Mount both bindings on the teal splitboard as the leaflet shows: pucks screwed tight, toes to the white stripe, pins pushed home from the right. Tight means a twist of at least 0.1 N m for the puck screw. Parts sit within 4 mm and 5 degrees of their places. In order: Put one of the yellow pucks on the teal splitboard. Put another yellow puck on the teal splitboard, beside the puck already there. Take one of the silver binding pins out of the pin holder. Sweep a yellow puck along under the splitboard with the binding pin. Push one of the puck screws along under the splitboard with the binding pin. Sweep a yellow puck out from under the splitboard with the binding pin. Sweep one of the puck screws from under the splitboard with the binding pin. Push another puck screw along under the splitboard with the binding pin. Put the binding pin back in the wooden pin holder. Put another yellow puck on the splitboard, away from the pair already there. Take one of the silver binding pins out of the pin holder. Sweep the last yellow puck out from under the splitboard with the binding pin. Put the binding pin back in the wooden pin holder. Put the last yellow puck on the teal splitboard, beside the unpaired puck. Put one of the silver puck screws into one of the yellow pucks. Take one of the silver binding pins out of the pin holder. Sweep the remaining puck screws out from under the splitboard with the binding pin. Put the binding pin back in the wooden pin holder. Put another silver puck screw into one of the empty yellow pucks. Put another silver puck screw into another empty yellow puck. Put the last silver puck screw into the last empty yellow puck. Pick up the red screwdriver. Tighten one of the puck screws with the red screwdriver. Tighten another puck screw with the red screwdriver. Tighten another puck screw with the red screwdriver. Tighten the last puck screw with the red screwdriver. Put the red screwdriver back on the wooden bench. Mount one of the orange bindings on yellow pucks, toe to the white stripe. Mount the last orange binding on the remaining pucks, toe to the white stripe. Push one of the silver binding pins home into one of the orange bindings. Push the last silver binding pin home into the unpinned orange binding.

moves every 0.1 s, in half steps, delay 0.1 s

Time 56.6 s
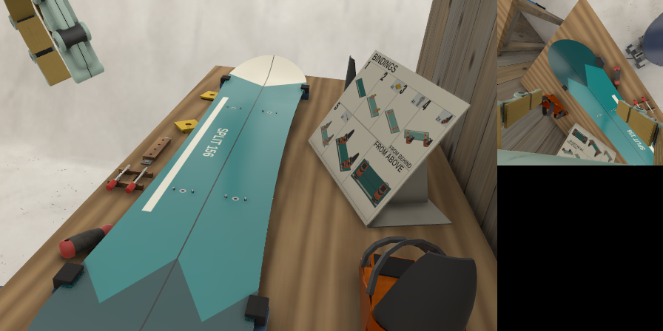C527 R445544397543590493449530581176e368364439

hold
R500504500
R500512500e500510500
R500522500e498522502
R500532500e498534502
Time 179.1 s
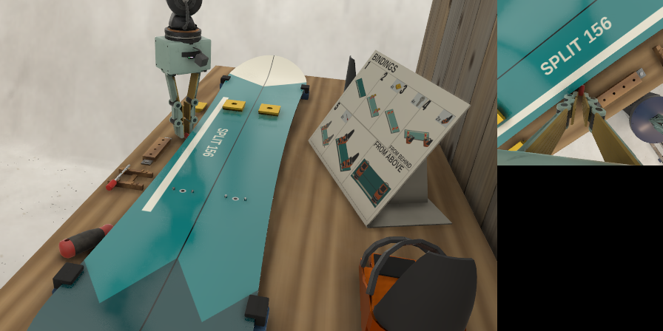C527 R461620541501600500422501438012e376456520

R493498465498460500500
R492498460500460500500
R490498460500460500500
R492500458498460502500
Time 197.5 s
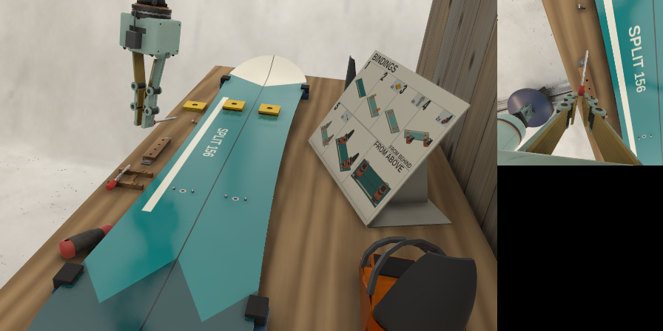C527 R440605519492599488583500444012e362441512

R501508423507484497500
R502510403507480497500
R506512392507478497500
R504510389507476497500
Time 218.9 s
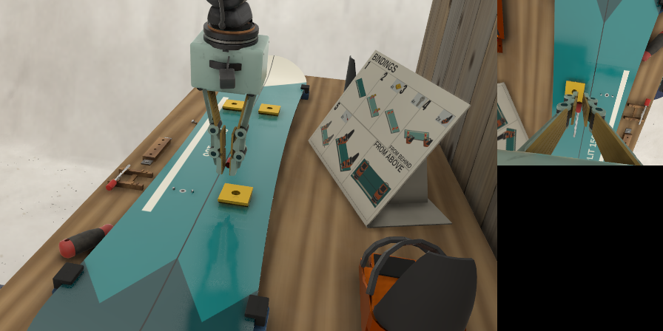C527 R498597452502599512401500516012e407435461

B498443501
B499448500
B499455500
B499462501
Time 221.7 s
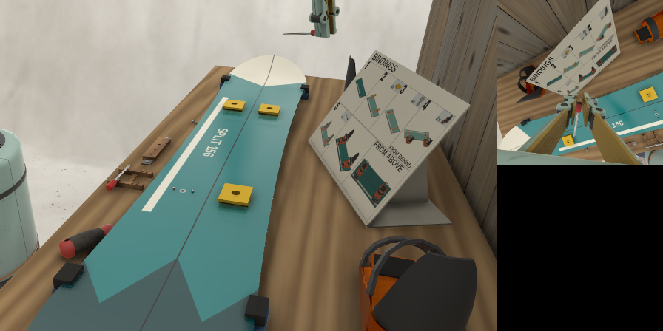C527 R543540515522597511440522423012e414418487

R524486617495450495500
R522498619493450495500
R522510619492450497500
R522522619492452499500
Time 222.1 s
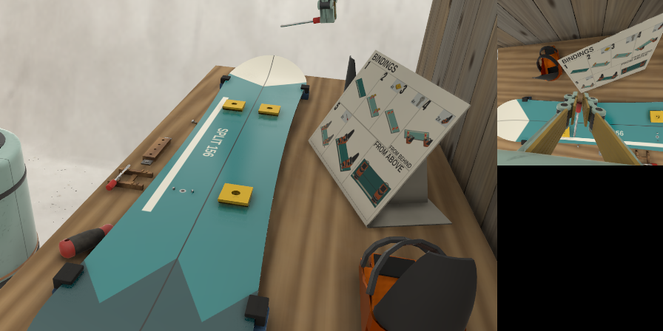C527 R548538540520597512472517405012e421422497

R522530617492452501500
R523542613491452503500
R523550609493454503500
R522560605493456503500
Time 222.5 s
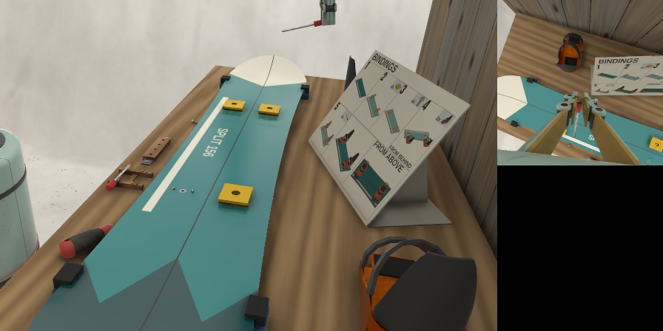C527 R552544565515598509507508401012e432432511

R521566600493458503500
R519572598493458503500
R518576594493460503500
R518580592493462503500
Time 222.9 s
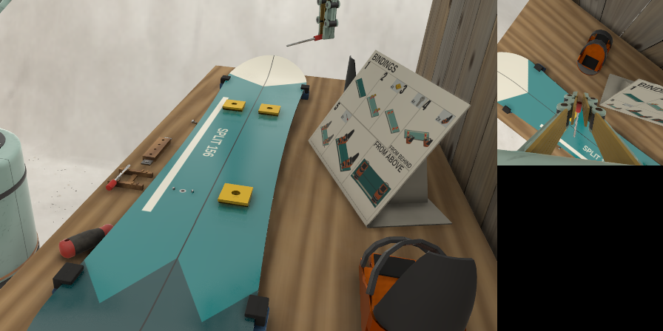C527 R557558586508599506538503407012e446446526

R519582588493462503500
R517588584493464505500
R516590581495466505500
R516592579495466505500
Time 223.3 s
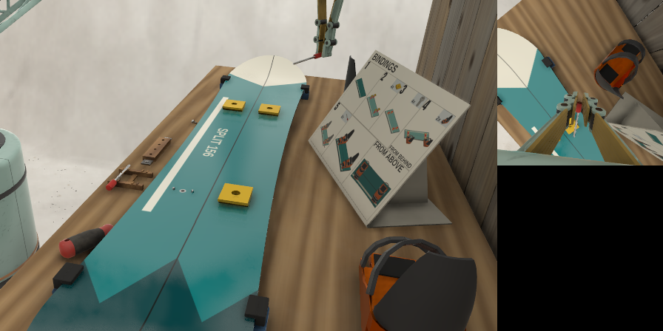C527 R560576605502600501562499421012e458466542

R515592575495468503500
R515594573495470503500
R514592567495472503500
R513580557497476504500
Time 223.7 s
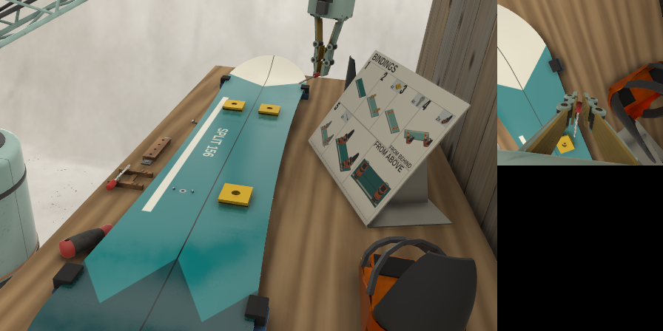C527 R563595621498600496579499438012e467490557

R509566544500480502500
R506542529502488500500
R504522515500494500500
R503506505
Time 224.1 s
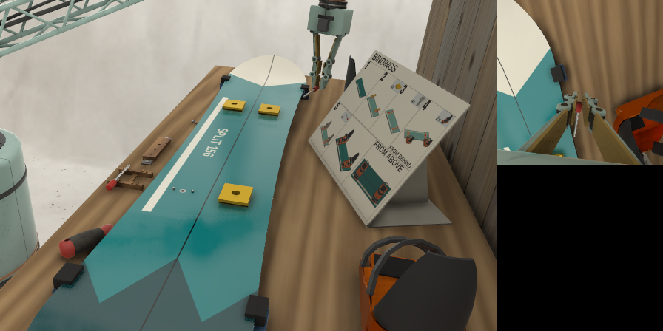C527 R565607629497600494586500448012e472510566

hold
R500498498502500498500
hold
hold
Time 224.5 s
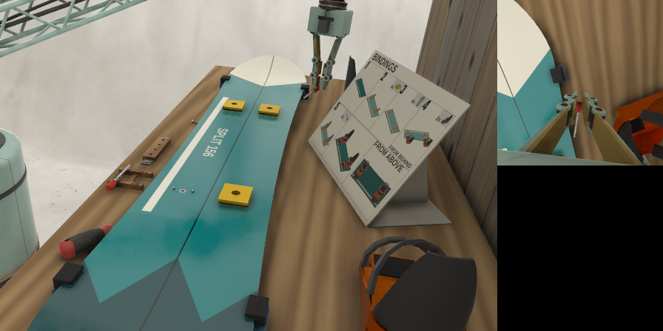C527 R565608629497600494586500449012e472511566

hold
R500502500
hold
hold
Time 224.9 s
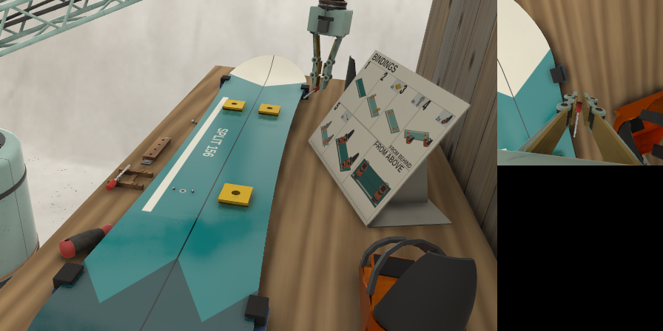C527 R565608630497600495586500449012e472510566

hold
hold
R498498502
hold
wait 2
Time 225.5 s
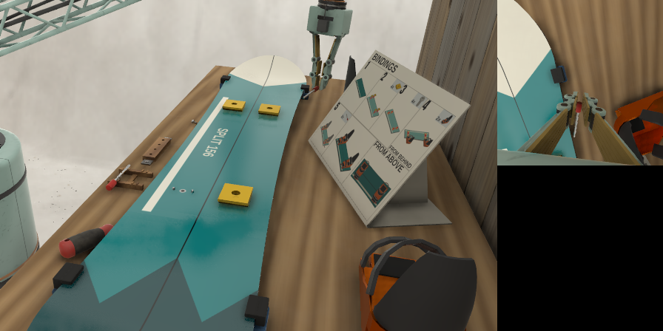C527 R565607630497600495586500449012e471510566

R500522502498500502500
R499542506
R499558506
R500552502
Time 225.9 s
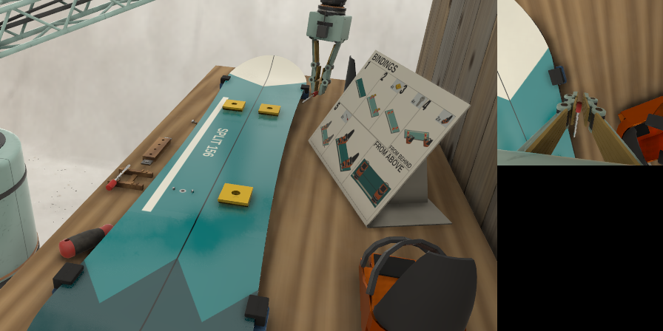C527 R565613630496600493586500449012e472513567

R500540500
R500522500
hold
R498502500500502500500
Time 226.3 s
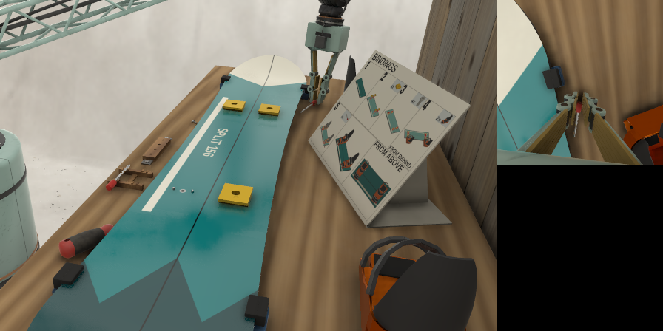C527 R565620631497600494586500449012e473517568

R490500500500516500500
R482500499500532500500
R476498496500542500500
R477500494500546500500
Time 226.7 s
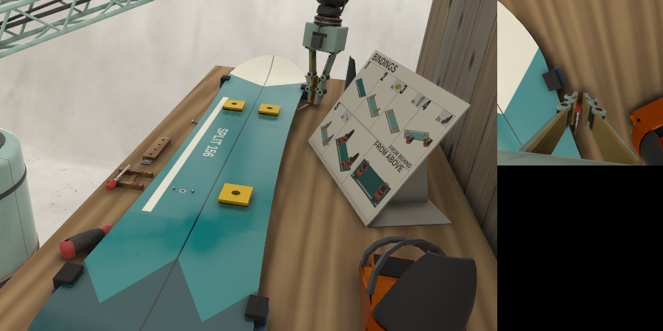C527 R562620630496600494577499436012e472514567

R481498489500550500500
R484498483500556500500
R487500480502558500500
R488498476502558502500
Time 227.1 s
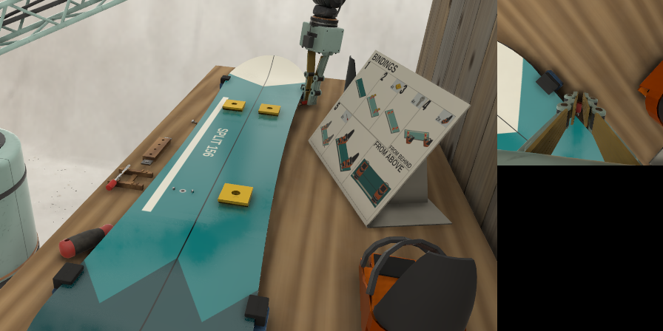C527 R558621628495600496546499411012e470506565

R484498471500558502500
R479498464500560502500
R473498451500560500500
R473498439500554500500
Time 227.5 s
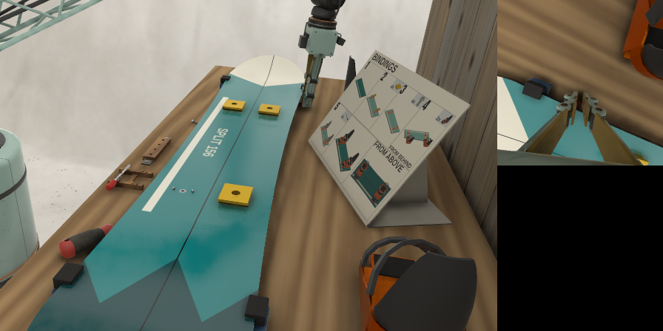C527 R554621621494600500504500400012e469496560

R477496440500534502500
R482496449
R485502455
R485504455
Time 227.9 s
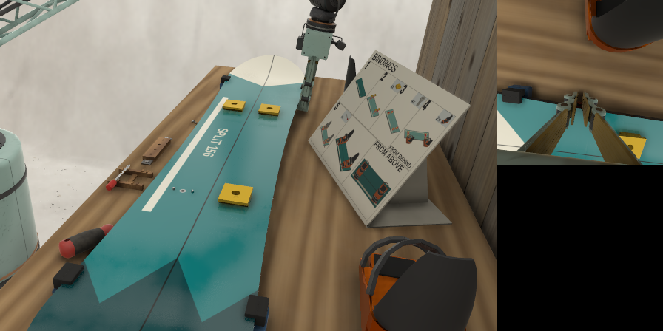C527 R551620609491600501482500402012e467485552

R485496453
R485496455497496504500
R485502455
R485498455
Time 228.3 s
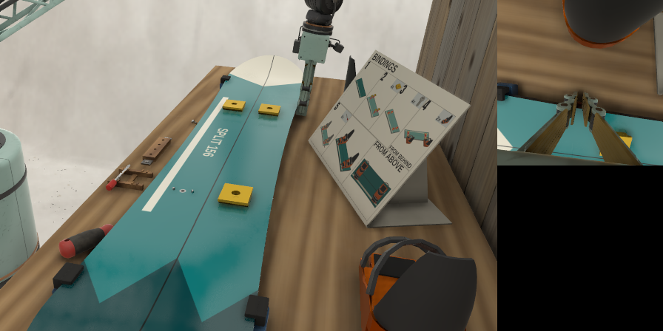C527 R549620600493600502482500402012e465478547

R485502455500496498500
R487498455
R487500455497494504500
R487502455
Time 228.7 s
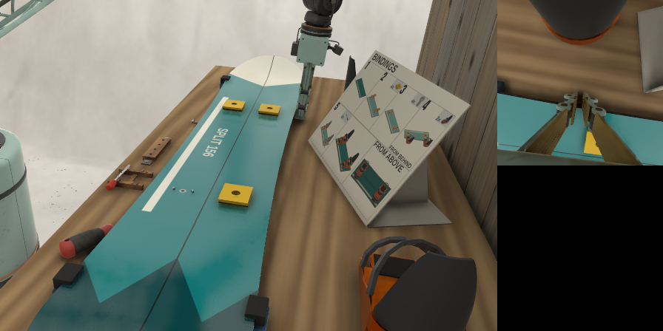C527 R547620591494600502483501401012e464472541

R485500455
R485500455
R487498455497494506500
R487502453
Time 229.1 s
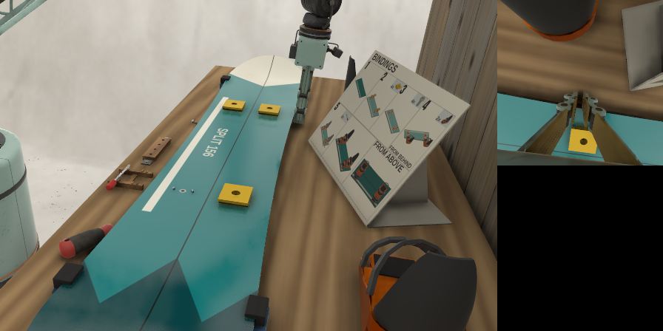C527 R544621580495600502484501401012e463467535

R489496454
R489500456498496500500
R489498456
R487500455498496502500
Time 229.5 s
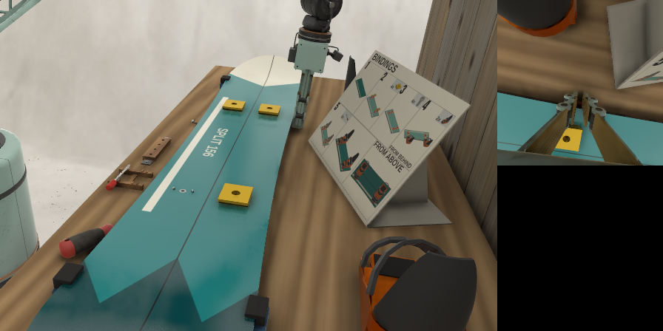C527 R543620572494600501486501401012e463465531

R487502453
R487496455
R487500455
R487498455498496502500
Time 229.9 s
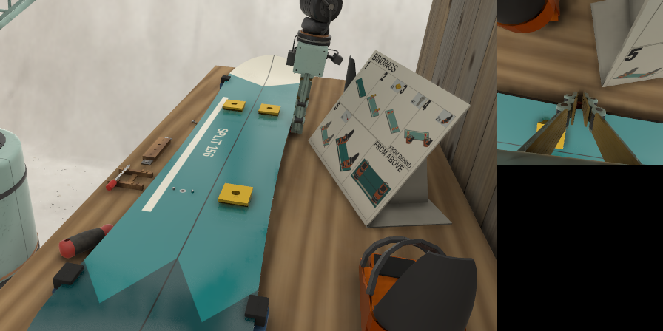C527 R541620563495600502486501401012e462461526

R489502454
R487502455500494498500
R490496460498490502500
R491500466497486506500
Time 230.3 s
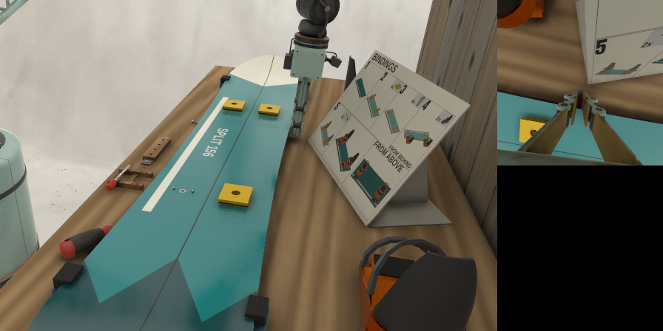C527 R539620554496600502488502401012e460458521

R493504479
hold
R496500499498496502500
hold
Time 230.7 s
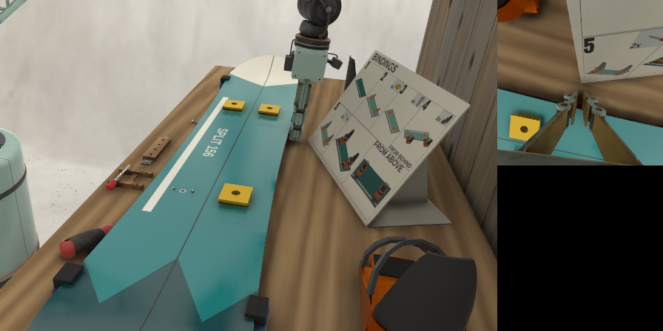C527 R539620550494600501492500400012e461457518

hold
R496500489500492500500
R494500477500484500500
R492500470500482502500
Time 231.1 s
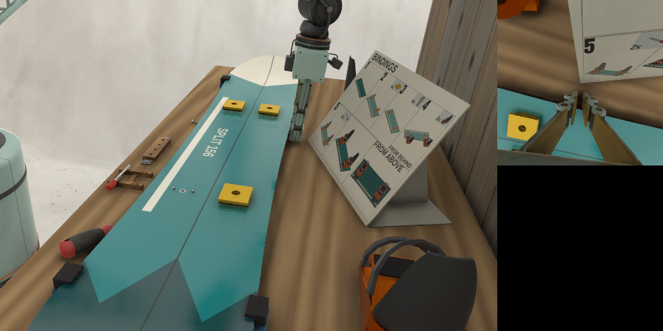C527 R539620549494600500495500400012e461457518

R492502470500482502500
R491500468498482502500
R491502468498482502500
R492500470498480502500
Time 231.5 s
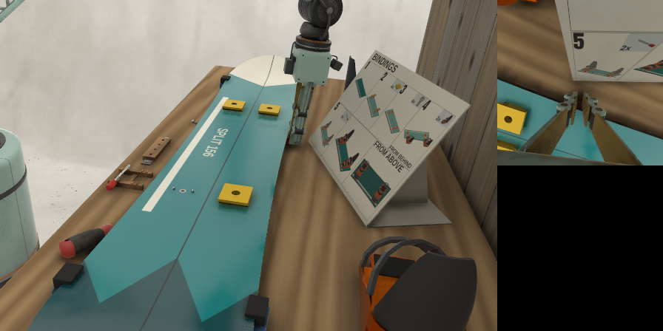C527 R538620542495600500506500400012e461456515

R494500475497476504500
R495500479500470502500
R496500485500466500500
R496502487500464500500
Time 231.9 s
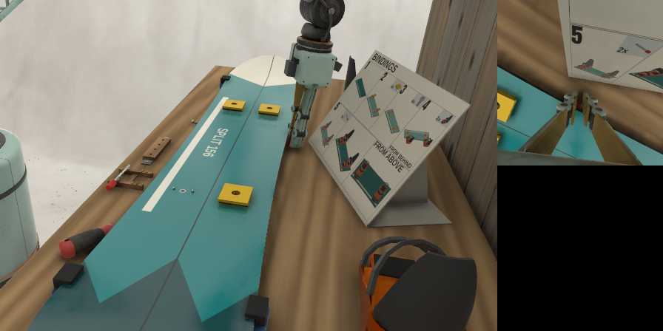C527 R538620538493600499523500403012e461455513

R496500487498464500500
R494500485498464502500
R494500485498464502500
R492500485497464504500
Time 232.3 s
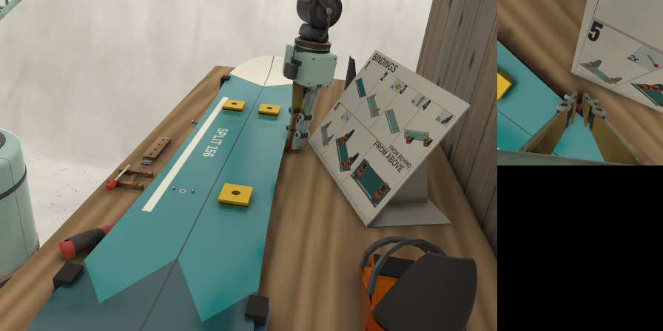C527 R538620535495600497546500411012e460454512

R492502485500464502500
R492500485500464500500
R492500487500462502500
R492502489497460504500
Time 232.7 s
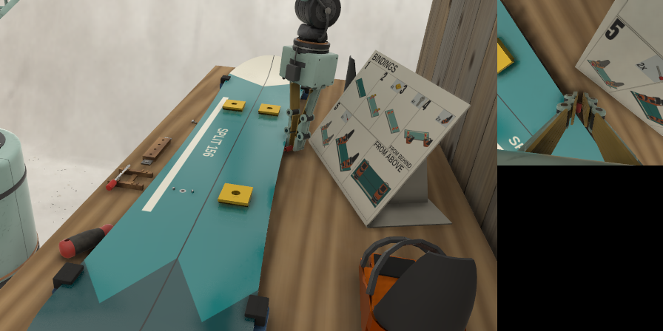C527 R537620532496600496569500428012e459453511

R492502489498460502500
R488502486498458500500
R489504482500460500500
R495504481500468502500
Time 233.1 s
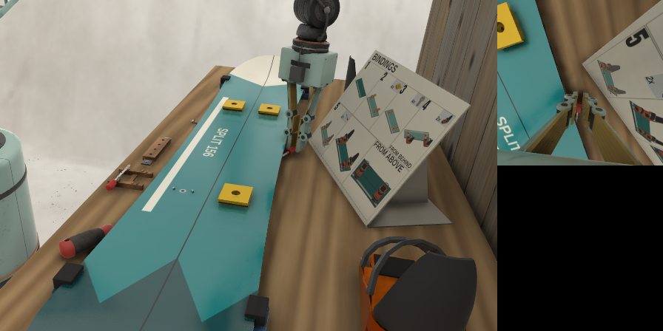C527 R538620530498600495584499446012e459452511

R505504483497476504500
R509504491498486500500
R510498500
R506486503
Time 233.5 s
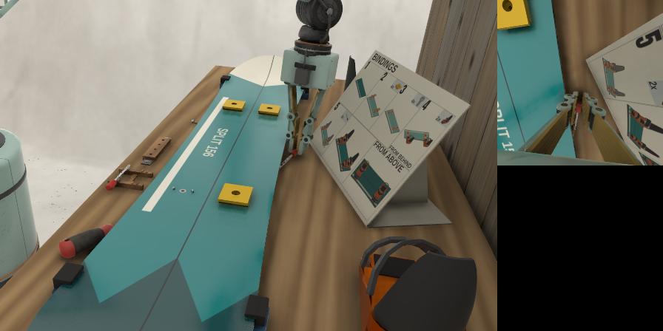C527 R538620528497600494591500458012e460453509

R502472502
R500456500
R500448500
R500452500
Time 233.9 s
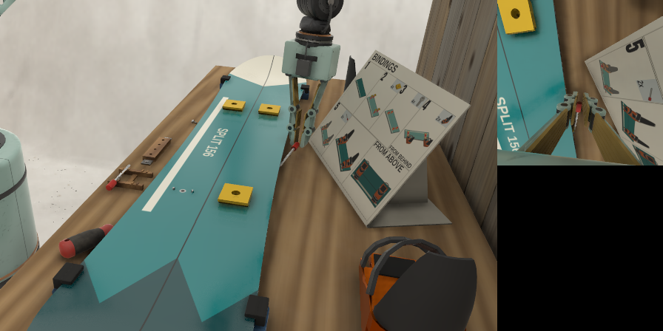C527 R539613528498600494591499458013e457451509

R502470500
R502486500
hold
hold
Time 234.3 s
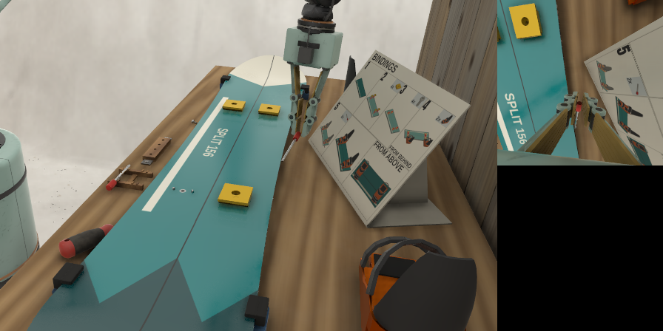C527 R539607528497600493591500458012e454447508

hold
R510486514
R522472528
R525466536
R525472532
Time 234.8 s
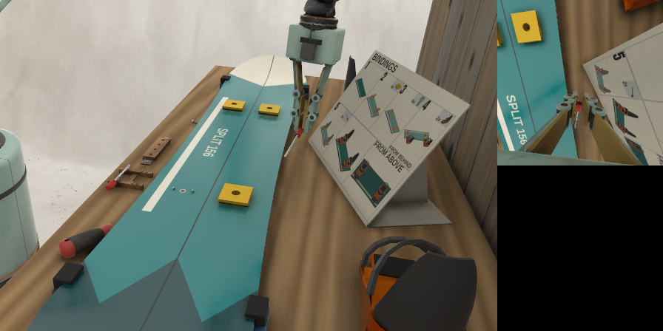C527 R541605531497600493591500458012e454448509

R517480523
R508490511
R503498505
hold
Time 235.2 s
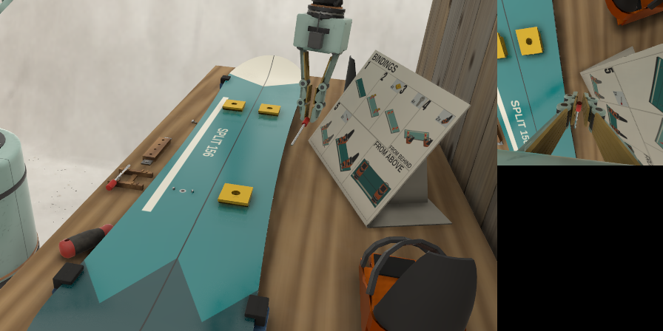C527 R545600536497600493591500458012e455449512

hold
hold
R484486512489490504500
R464470525478480509500
R445456540464468513500
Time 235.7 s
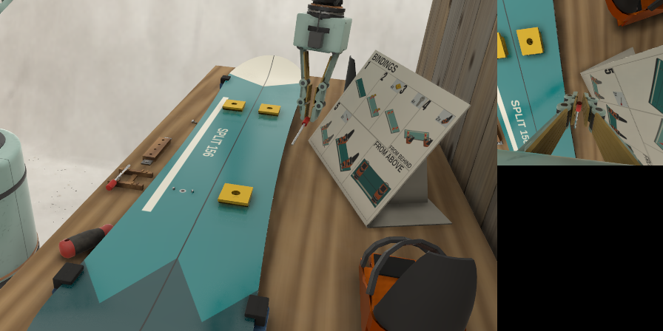C527 R544599537496600492592500461012e454449513

R436452547453462517500
R429452554448458520500
R427456553446458522500
R427464553446460524500
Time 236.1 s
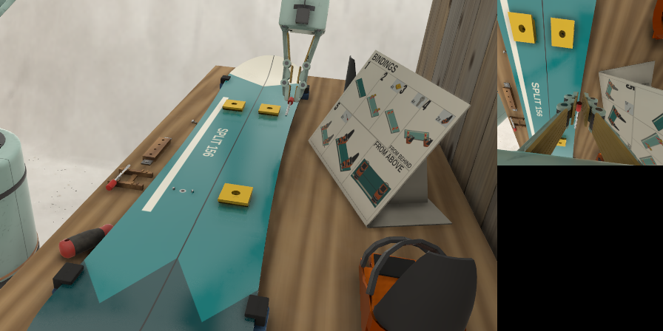C527 R531590546493593463599502486012e448450530

R429472554446460524500
R429478552446460524500
R429482552446460524500
R429488552446460524500
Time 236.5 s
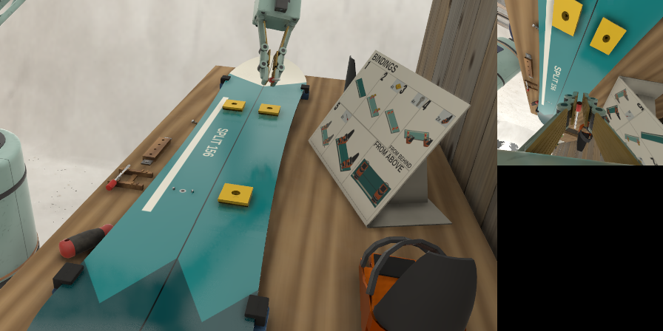C527 R516583557496572431598517513012e442457553

R431494552446460524500
R431502552446462524500
R431506552448462524500
R433512550448462524500
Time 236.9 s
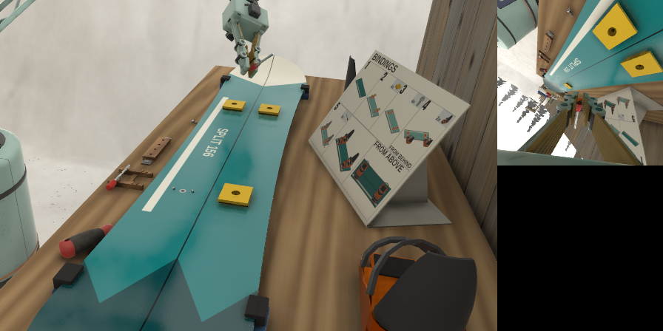C527 R501582567511543410586541530012e433469575

R433516550448462524500
R435522551448462524500
R436526549450464523500
R438532549450464523500
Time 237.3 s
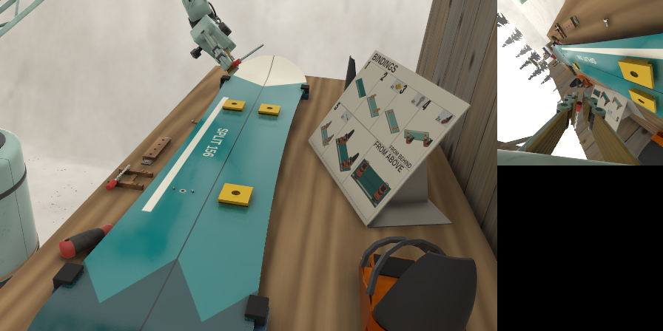C527 R488585578533512406567567532012e421482595

R438536549452464525500
R438542547452464525500
R438544545454464523500
R440550547454466523500
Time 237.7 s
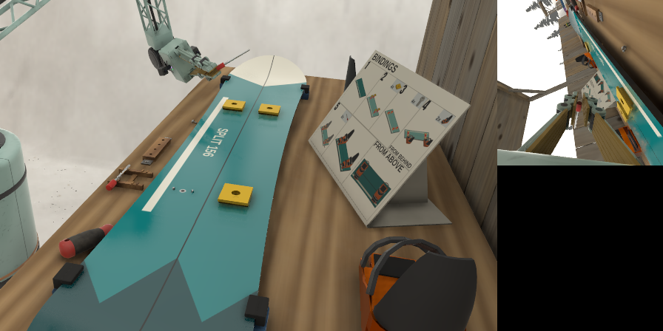C527 R474592588558487420546587519012e406496611

R440552547452466523500
R449552543456468521500
R456546534465474519500
R472532522479484515500
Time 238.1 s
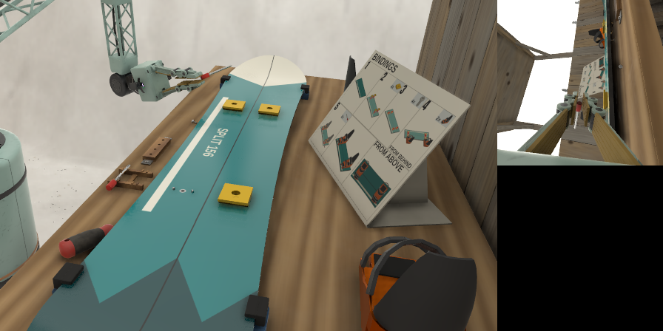C527 R462603598580474446529596496012e389509624

R486516512491494509500
R495504503497500504500
hold
hold
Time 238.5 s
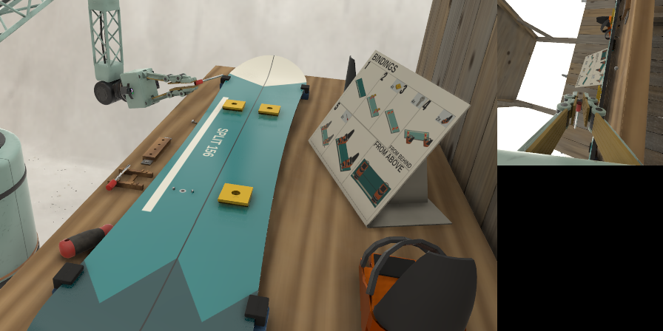C527 R458608601585474455523597487012e383513626

hold
R498500471500496500500
R495500439500494500500
R494500408500490500500
